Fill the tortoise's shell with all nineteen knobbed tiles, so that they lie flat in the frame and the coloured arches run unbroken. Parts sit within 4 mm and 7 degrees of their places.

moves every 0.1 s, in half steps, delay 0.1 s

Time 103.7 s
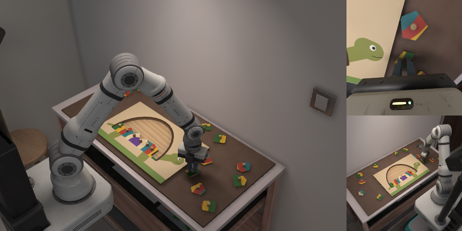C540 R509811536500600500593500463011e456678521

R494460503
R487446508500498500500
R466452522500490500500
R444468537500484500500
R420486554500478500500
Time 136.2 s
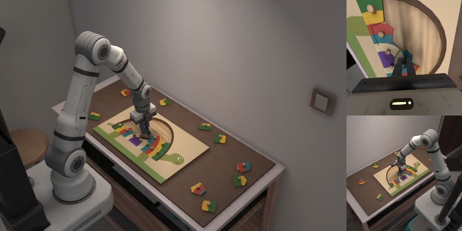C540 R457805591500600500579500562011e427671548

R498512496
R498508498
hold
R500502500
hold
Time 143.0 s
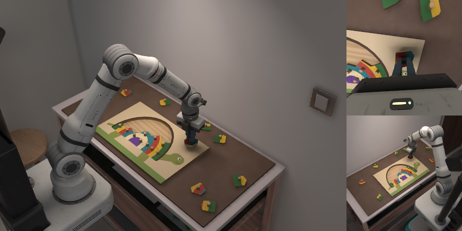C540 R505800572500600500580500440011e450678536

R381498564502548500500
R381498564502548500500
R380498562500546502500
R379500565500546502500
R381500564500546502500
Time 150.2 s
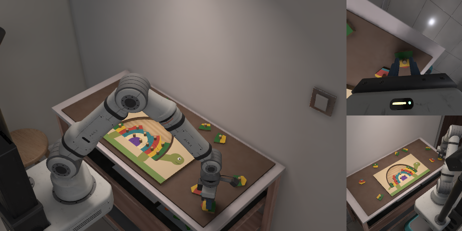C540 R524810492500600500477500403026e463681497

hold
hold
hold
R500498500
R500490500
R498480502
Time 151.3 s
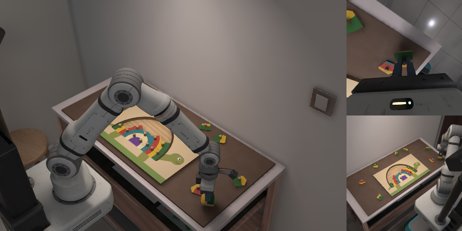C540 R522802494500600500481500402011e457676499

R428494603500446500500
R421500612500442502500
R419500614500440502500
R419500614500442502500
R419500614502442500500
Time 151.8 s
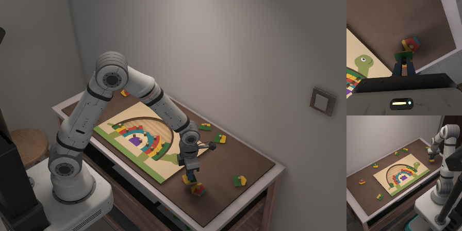C540 R503800521500600499528499404011e446669511

R417500615502440500500
R417498615502440502500
R419500614500440502500
R419500616500440502500
R419500616502440500500
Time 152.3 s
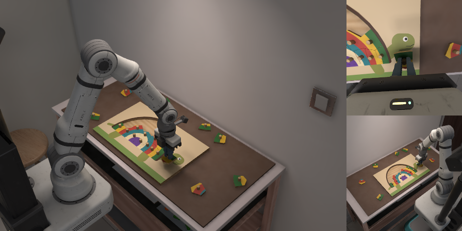C540 R482800549500600499572499430011e435666524

R417500617502442502500
R419500614502442502500
R419500616500440502500
R419500616500440500500
R419500616502440500500
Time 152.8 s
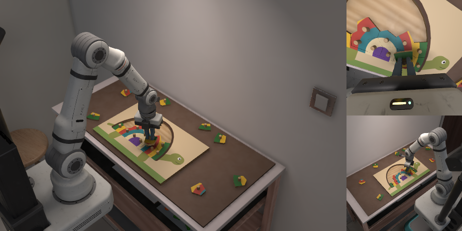C540 R462800577500600499597500475011e426666537

R419500616502442502500
R421500612500444502500
R429502601500450502500
R443502581502458502500
R464504553502472502500
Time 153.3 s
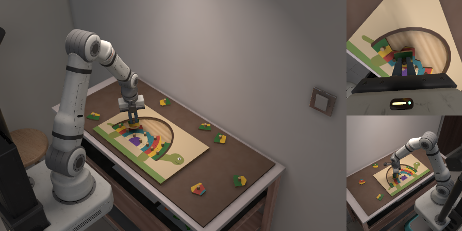C540 R442800604500600499597500524011e417670551

R481506528500486500500
R493506513500496500500
hold
hold
hold
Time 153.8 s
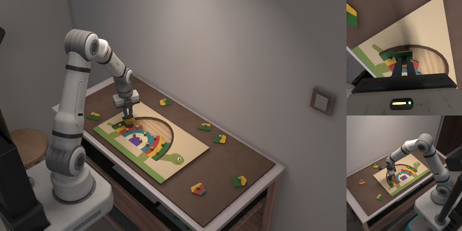C540 R437801612500600500593500536011e415672555

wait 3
R498510500
R496520500
R496530500500498500500
R498530498
R498526498
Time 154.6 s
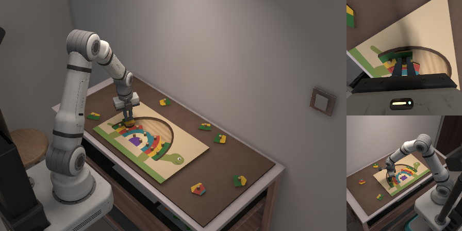C540 R436805612500600500593500537011e416673558

R498520500
R500514500
R500510500
hold
hold
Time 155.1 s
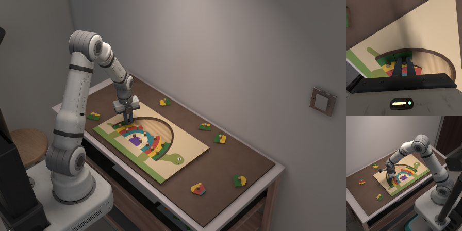C540 R436809612500600500593500537011e417676561

R500502500500500500510
hold
hold
hold
hold
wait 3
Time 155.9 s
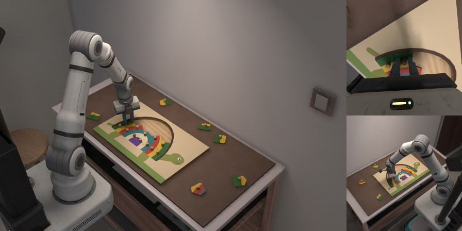C540 R436810612500600500593500537021e417676561

hold
R500492500
R500482500
R504466504500504500500
R511456511500510500505
R530460531500526500500
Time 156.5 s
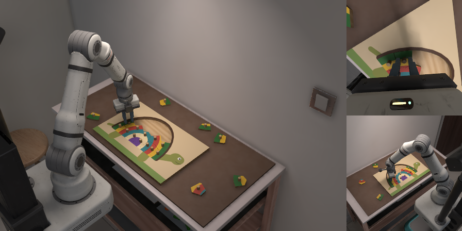C540 R437806612500600500593500536021e417674559

R550474550500542500500
R571490572500560500500
R584498585500570500500
R589500590500576500500
R591500592500578500500
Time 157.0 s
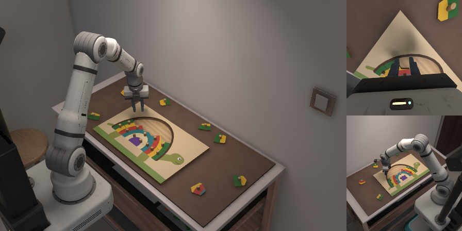C540 R448800624500600500600500504026e422679563

R592500594502578498500
R589502590502574498500
R578502579502566500500
R566502565502554500500
R541504541502536498500
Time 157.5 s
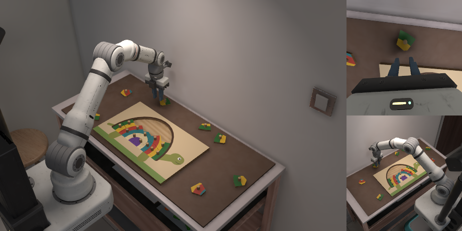C540 R470800647500600499581500442026e434698576

R521506522500518498500
R507504507500508500500
R504502504502502500500
hold
hold
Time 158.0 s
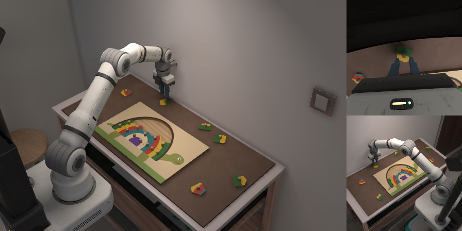C540 R478801654500600500566500425026e437706580

hold
R500510500
R500520502
R500534502
R500538502
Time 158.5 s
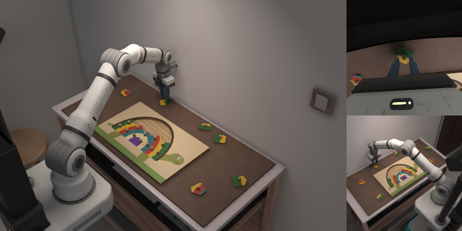C540 R478804655500600500566500425026e438706580

R500534500
R500524500500500500474
hold
R500502500
hold
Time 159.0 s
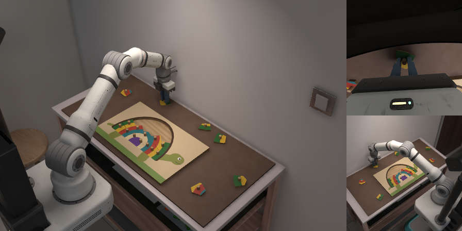C540 R478811655500600500566500425013e439710582

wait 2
R500498500
R500492500
R500480498
R497460494500496500500
R491446489500488500500
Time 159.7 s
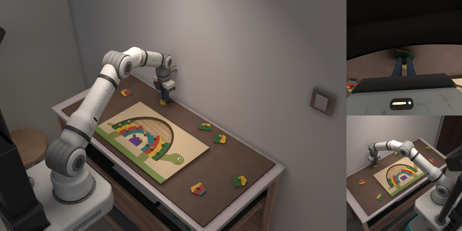C540 R478809655500600500566500425011e438709582

R479452472500472500500
R462466454500454500500
R448484434498436500500
R438494421498422500500
R433500413498414500500
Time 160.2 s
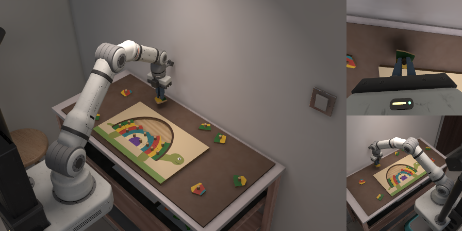C540 R471800646500600500585500448011e434696575

R431498411498414500500
R433498411498414500500
R436498415498416500500
R443500424498426502500
R453500439498440502500
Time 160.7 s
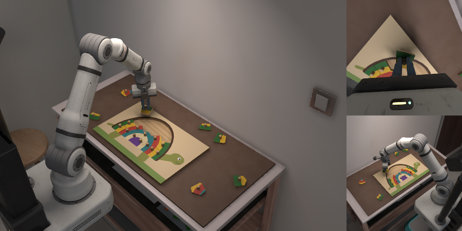C540 R455800624500600500598500519011e424679562

R469504461500460500500
R484506480500478500500
R495506493
hold
R500500500500500500500
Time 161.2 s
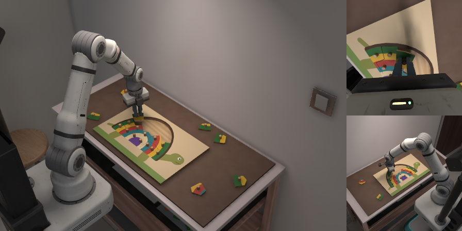C540 R448801615500600500587500549011e421675557

R500500500
hold
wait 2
R500510500
R498520502
R498530502
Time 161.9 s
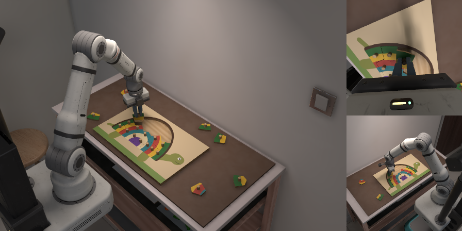C540 R448801615500600500587500549011e421675558

R500530502
R500526500
R500520500
R500514502
R500510500
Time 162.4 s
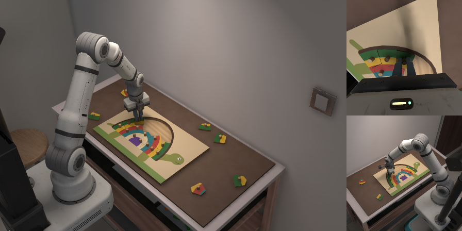C540 R448808616500600500587500549011e423678562

hold
hold
R500502500500500500510
hold
hold
hold
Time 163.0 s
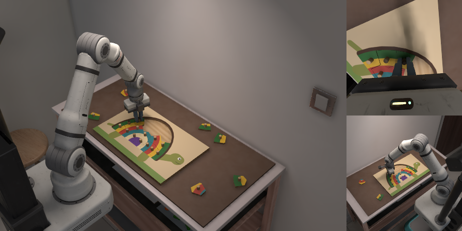C540 R448809616500600500587500549011e423679562

hold
R498492498
R498484500
R497466506
R496454517500500500505
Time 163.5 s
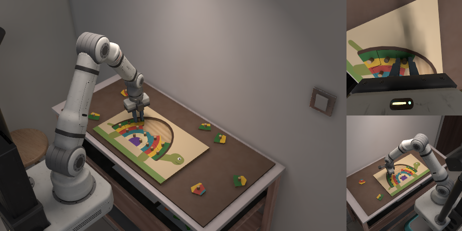C540 R448808616500600500587500549021e423678562

R485458544
R474474572
R464490603
R460496620
R455500630
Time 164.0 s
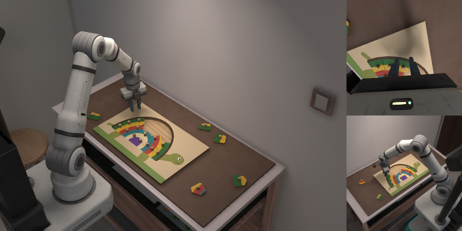C540 R443800629500600500587500549026e419679565

R453500632
R453500632
R457500630
R461502613
R469504592
